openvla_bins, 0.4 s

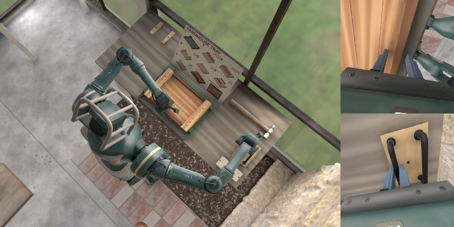R 417 196 1683, 6 28 96, 72 65 -24, 11. L -27 -17 1767, 7 28 96, -69 71 -15, 44. Base. Camera 1744, -6 -28 -96

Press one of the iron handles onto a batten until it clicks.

124 116 93 128 128 128 0 106 101 101 128 127 125 102 128 128 128
